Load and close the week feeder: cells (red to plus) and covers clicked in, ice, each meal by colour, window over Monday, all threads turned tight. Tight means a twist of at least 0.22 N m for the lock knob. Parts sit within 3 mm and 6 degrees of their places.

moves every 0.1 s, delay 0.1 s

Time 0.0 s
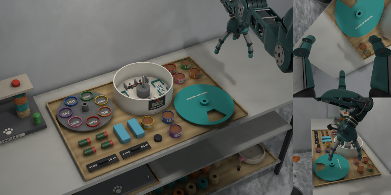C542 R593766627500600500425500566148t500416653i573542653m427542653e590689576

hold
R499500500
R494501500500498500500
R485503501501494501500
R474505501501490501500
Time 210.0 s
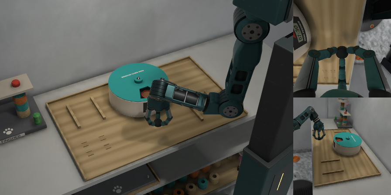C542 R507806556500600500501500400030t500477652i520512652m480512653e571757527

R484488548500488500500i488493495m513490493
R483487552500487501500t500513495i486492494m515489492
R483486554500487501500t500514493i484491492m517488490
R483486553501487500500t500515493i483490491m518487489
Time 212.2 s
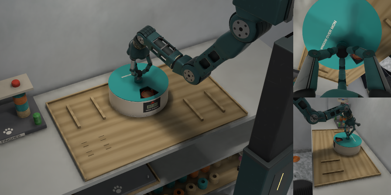C542 R487792618500600500552500414029t500478652i520511652m481511652e543744558

R501501500i489493495m512490494
R500504500499501501500m512490494
R500507499498501502500m512490494
R500508500m512490494
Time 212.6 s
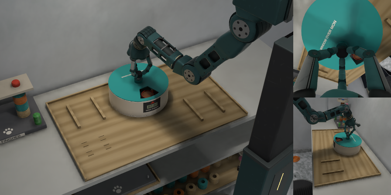C542 R487794618498600498551500414029t500478652i520511652m480511652e544744558

R501508500m512490494
R500506500m512490494
R500504500500506500500m512490493
R500502499499527500500t500510496m512489493
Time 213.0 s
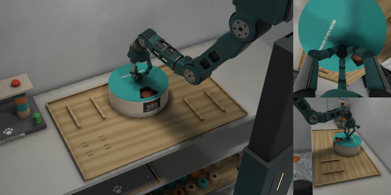C542 R487797618498600498550499413029t500478652i520511652m480511652e544744558

R500502499499547500500t500511496i487492494m514488492
R500502499500556500500t500513495i485491492m516487491
R500502500500557499500t500514494i483490491m517487490
R500502500500557499500m517486490
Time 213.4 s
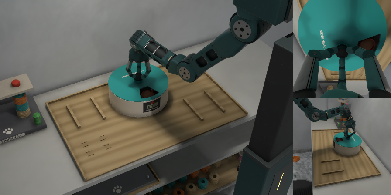C542 R487797618496600499475498403028t500478652i519511651m481511652e536739559

R500502500500556499500m517486489
R500502500500550499500m517486489
R500501501500544499500m517486490
R500501501500534499500m517487490
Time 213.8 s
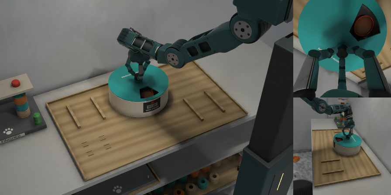C542 R487797618497600502416499446028t500478652i520511652m481511652e524726567

R501501501500517500500m517487490
R501501501499505500500m516487490
Rm516487490
Rm516487490
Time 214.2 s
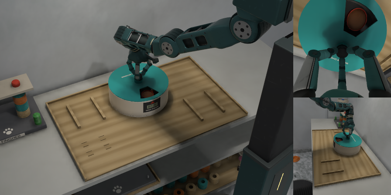C542 R487797618498600502409499459028t500478651i519511652m481511652e522720570

Rm516487490
R501502501499500500500t500508497i491494496m509492495
R501504501497498501500t500501500i499499500m501499500
R501505501496490502500t500499500i501500500m499500500
R501505500496474502500t500499500i501501500m499501500
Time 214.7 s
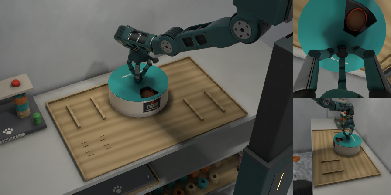C542 R487797618497600500410497457030t500477652i521512652m480511652e522721570

R501504500497462503500t500498500i501501500m498501500
R501503500496456503500t500498500i501501500m498501500
R500502500496454503500t500494500i504502500m495503500
R500500500496454502500m495503500
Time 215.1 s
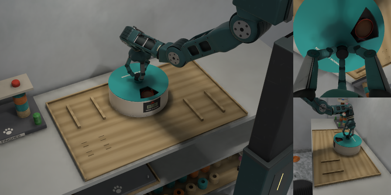C542 R487798618495599491447490416036t500474652i523513652m477513652e531733565

R500499500496455502500
R500499501496456501500m499501500
R500500501496455500500
R499500501495455499500
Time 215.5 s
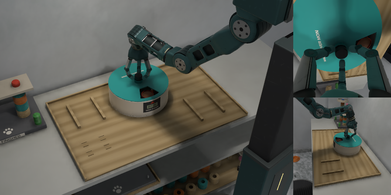C542 R487798618501599484503484401045t500470652i526515652m473516652e535736564

R498500501496464499500
R500500501499481500500i501500500
R501500500
hold
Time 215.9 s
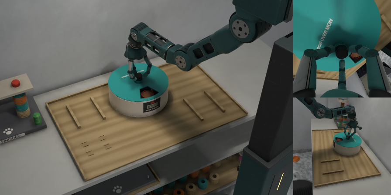C542 R487798618511598482551479416045t500470652i526515652m473516652e536736566

hold
R500500500500501500500t500504500i496498500m504498500
R500500500499502499500
R500500500499502499500t500504500i496498500
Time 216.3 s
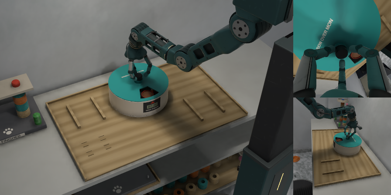C542 R487798618510598482550479416042t500472652i525515652m475515652e536735567

R500500500500506500500t500504500i496498500m504498500
R501500500500525500500t500504500i496498500
R502500499500545500500t500499500i496498500m504498500
R502500499500556500500i496498500m499500500
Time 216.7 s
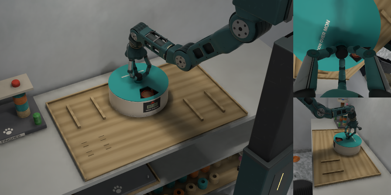C542 R487798618506598479526478406034t500475653i521512652m478513652e535735567

R502501500500559499500t500504499i497498499m503498499
R502501500500559499500t500511497i492495496m509495496
R501500500500559500500t500514495i488493493m516491493
R500500500500560500500t500513495i487492493m516490492
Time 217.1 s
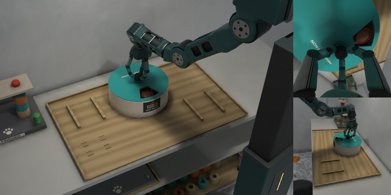C542 R488798618490598481454478414033t500475652i519511652m478513653e532732568

R500500500500560499500i488493494m516490492
R500500500500560499500
R500500500500560499500
R500500500500560500500m515490493
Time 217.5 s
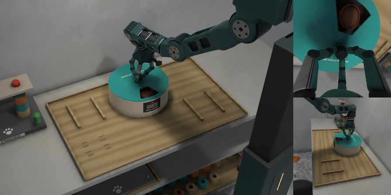C542 R487798617479598496404479482031t500476652i519511652m478512652e529726572

R501500500500560500500
R501500500499560500500
R500500500499561500500m515490493
R500500500500561501500m515490493
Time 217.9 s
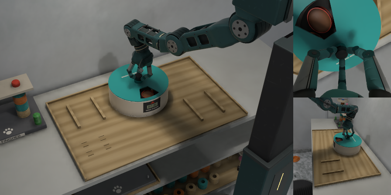C542 R487798617487598515434479572031t500476652i519511652m479512652e528722576

R501500500500560501500m514490493
R501500500500560501500m514490493
R500501501499561501500m514490493
R501500501499561501500m514490493
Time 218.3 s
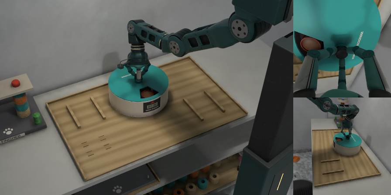C542 R487798618502598521503478598031t500476652i519511652m479512652e531725575

R501500501500561501500m514490493
R501501501500560501500m513490493
R501501501500560501500m513490493
R501501500501561500500m513490493
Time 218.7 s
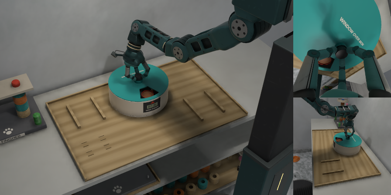C542 R487798618518598512578479558031t500475652i519511652m479512652e535730572

R501501500501560500500m513490493
R501501500501560501500m513490493
R501501500501556501500m513490493
R500501499501535501500m513490493
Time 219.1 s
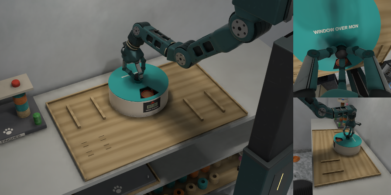C542 R487798618520598492591478465031t500475652i519511652m479512652e537735568

R499500499501512501500i489493495m513489493
Ri489493495m513489493
R499501499500500500500i489493495m513489493
Ri489493495m513489493
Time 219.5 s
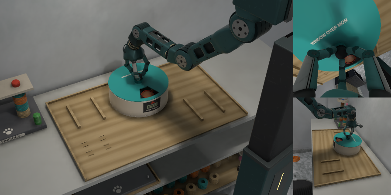C542 R487798618518598488582479446031t500475652i519511652m479512652e537735568

Ri489492494m513489493
Rt500510496i491494496m509491495
R499501499500498501500t500503499i497498499m503497499
R499501499500493501500t500499500i501500500m499500500
R499501498500474500500t500499500i501501500
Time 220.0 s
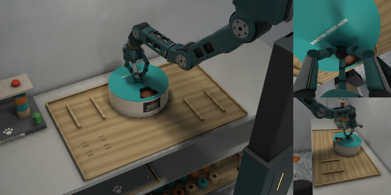C542 R487798618518598488582479447031t500475652i519511652m479512652e537735568

R499501497500454500500t500498500i501501500m499501500
R499500498500444501500t500498500i502501500m498501500
R500500499500441501500t500496500i504503500m496502500
R500500500500441501500i505503500m496502500
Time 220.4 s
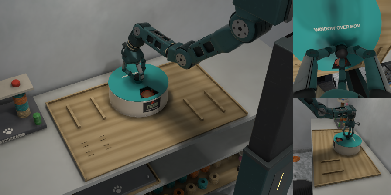C542 R487798617521598502597478512038t500471653i523513652m477513652e536733570

R500499500499441500500t500498500
R501499500499440500500
R501500500500440501500t500501500
R501500500500441501500
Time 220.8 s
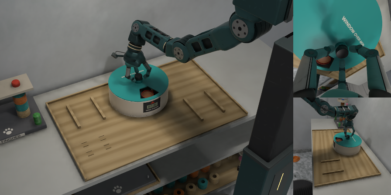C542 R487798617513598516560479577045t500469653i527515652m474515652e534729573

R501499500500441500500
R501499501500441500500
R501500500500440500500
R501500500500440499500
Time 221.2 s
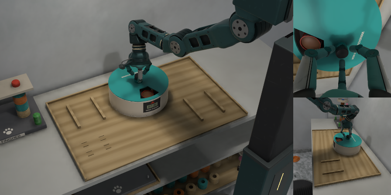C542 R488798618493598520468479592045t500470653i527516652m474515652e530723576

R501500500500440499500
R500500501500440500500
R500500501500441500500
R499500500500441500500
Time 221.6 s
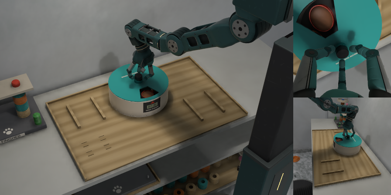C542 R488798618480598507408479532045t500470653i527516652m474515652e528724574

R499500500500440500500
R500500501500440500500
R500500501500440500500
R499500501500441500500
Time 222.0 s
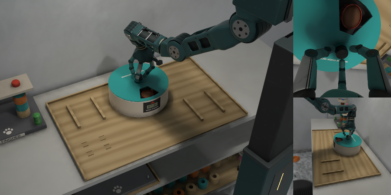C542 R487798618482598488418478447045t500470653i527516652m474515652e531729570

R499500500501441500500
R499500500501440500500
R499500500500440500500
R499500500500441500500
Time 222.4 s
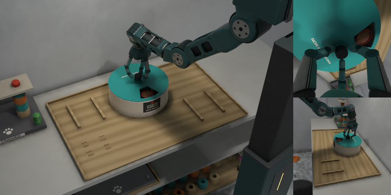C542 R487798618498598479490479403045t500470653i527516652m474515652e534734567

R499500500500445501500
R500500500500465501500
hold
R500501500500498500500
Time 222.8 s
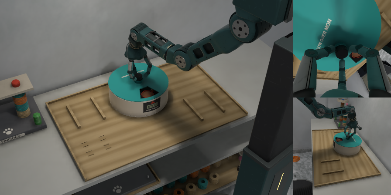C542 R487798618511598482550479416045t500470653i527516652m474515652e536735567

hold
R500500500
Rt500504500i498499500m502499500
R501499500500501500500t500506500i496498500m504498500
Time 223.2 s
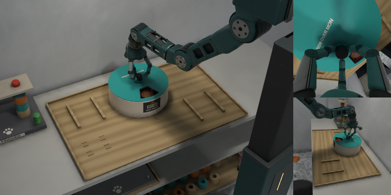C542 R487798618511598482551479416045t500470653i527516652m474515652e536735567

Rt500506500
R500500500500502500500t500506500i496498500m504498500
R500500499500506500500t500501499i496498500m504498500
R501500499500525500500i496498500m500500501
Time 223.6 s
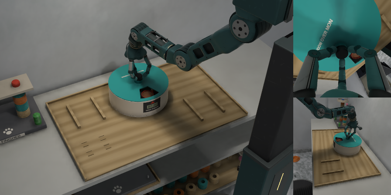C542 R487798618510598481546479414035t500475653i522513652m478513653e536735567

R503501499500545499500i496498500m499500500
R502500500500555499500t500502499i499499499m502499499
R501500500500559500500t500508498i495497498m509495497
R501500500500560500500t500512496i490494495m514491494
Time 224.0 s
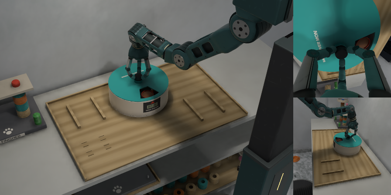C542 R487798618497598479485479403034t500474653i520512652m478513653e534734567

R501500499500560500500t500514495i486492493m517490492
R501500498500560499500
R501500498500559499500
R501500498500560500500
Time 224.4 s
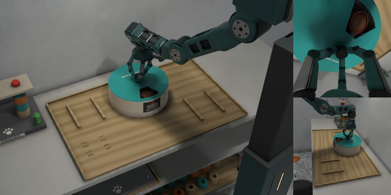C542 R487798618482598489415479451031t500476652i520511652m479512652e531729570

R501500498500560500500
R500500499499559500500
R500500499499559500500
R500500499500560500500
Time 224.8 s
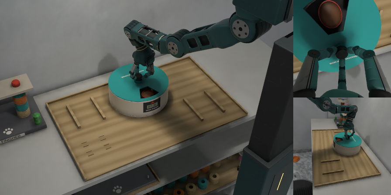C542 R487798618481598510414479546031t500476652i520511652m479512652e528723574

R500500499500560499500
R499500499499560500500
R499500500500560500500
R500500500500560500500
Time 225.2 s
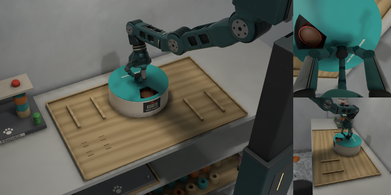C542 R487798618497598521482479596031t500476652i520511652m480512652e530724576

R500500500500560501500
R499500501500560501500
R500500501501561500500
R500500501501560500500
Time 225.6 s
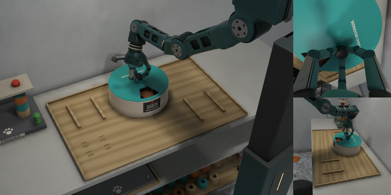C542 R487798618513598517555479581031t500476652i520512652m480512652e533727574

R500500501501560501500
R501500502501560501500
R501500501501560500500
R501500501501560500500
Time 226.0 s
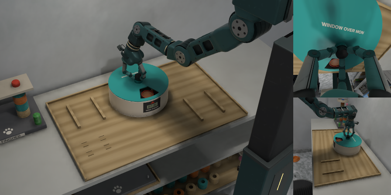C542 R487798618521598498598479497031t500476652i520512652m480511652e536734570

R501500501501556500500
R501500501502535500500
R501500500502513500500
hold
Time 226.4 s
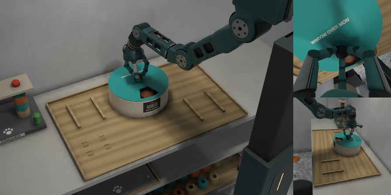C542 R487798618517598488582479447031t500476652i520512652m480511652e537735568

hold
R500500500500500500500
hold
hold
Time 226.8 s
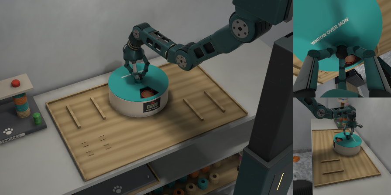C542 R487798618517598487582479446031t500476652i520512652m480511652e537735568

hold
R500500500501498499500t500510496i488494495m512492494
R500500500501493499500t500504498i495497498m505497497
R500500499501474499500t500499500i501500500m499500500
R501500499501454500500t500499500
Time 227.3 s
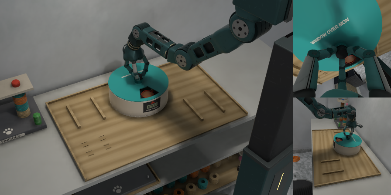C542 R487798618518598489586479454032t500475652i521512652m480512652e537735568

R501500499501443500500t500499500i501501500m498501500
R500500499501440500500t500498500i501501500m498501500
R500500499500440500500t500496500i504502500m496503500
R501499500499440501500t500496500i505503500m495503500
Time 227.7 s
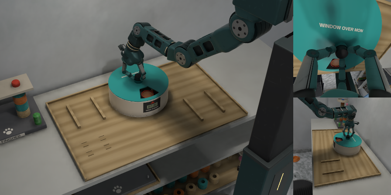C542 R487798618521598505595478522036t500473653i523513652m478513652e536733570

R501499500499440501500
R501500500500441500500t500499500i502501500
R501500500500440500500
R501499500500440500500
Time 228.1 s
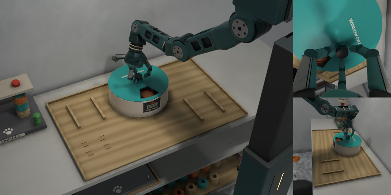C542 R487798618509598519542479588046t500469653i527516652m474515652e533728574

R501499500500440500500
R501500500500441500500
R500500501500441500500
R500500500500441499500
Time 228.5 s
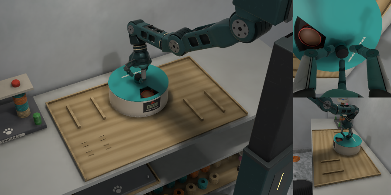C542 R487798618490598519457479588046t500469653i527516652m473515652e530723576

R500499501500440499500
R500499501500440500500
R500500501500440500500
R500501501500440500500
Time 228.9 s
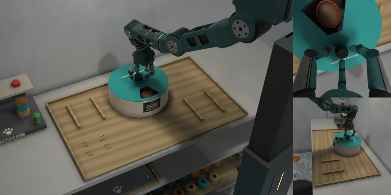C542 R487798618479598502403479511046t500469653i527516652m473515652e529725573

R500500501500440500500
R499500500500441500500
R499500500501441500500
R499500500501441500500
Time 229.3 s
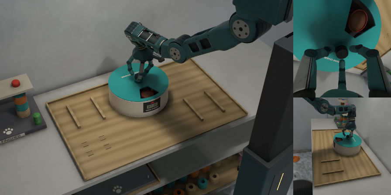C542 R487798618485598484431478431046t500469653i527516652m473515652e531731569

R499500500500440500500
R499500500500440500500
R499501500500440500500
R499500500500445500500
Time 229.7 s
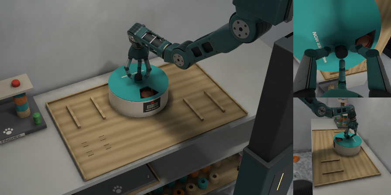C542 R487798618500598478501478402046t500469653i527516652m473515652e534734567

R500500501501466501500
R501500501501488501500
R501500500500498500500
hold
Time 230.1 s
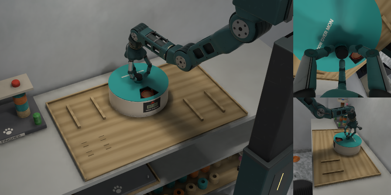C542 R487798618510598483550480416046t500469653i527516652m473515652e536735567

hold
Rt500504499i498499500m502499500
R500500499500501500500t500506499i496498500m504498500
R500500499500502500500
R500500500500506500500t500504500i496498500m504498500
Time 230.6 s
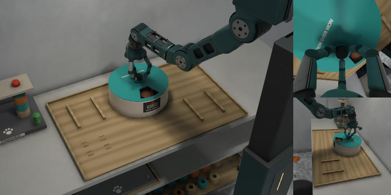C542 R487798618511598482549479416040t500473652i525514652m475514652e536735567

R501500500500524500500t500504500i496498500m504498500
R502500500500545500500t500499500i496498500m504498500
R502500500500556499500i496498500m504498500
R502500500500559499500t500503499i498499499m502499499
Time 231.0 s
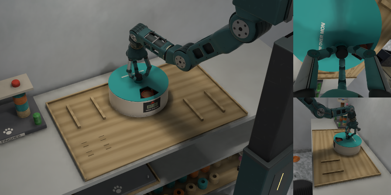C542 R487798618501598479507479402034t500474653i521512653m479512653e534734567

R502500500500560500500t500509498i493496497m508496497
R501500500500560500500t500513495i488493494m513492493
R501500499500560500500t500514495i487492493m516490492
R500500499500560500500
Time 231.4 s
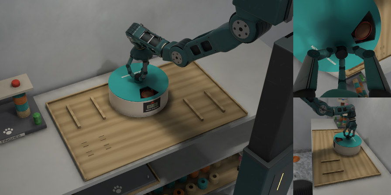C542 R487798618484598486428479434032t500475652i520511652m479512652e531729570

R500500499500559500500m515491493
R500500499500560499500t500512495
R500500499499560499500m514491493
R500500499499560500500
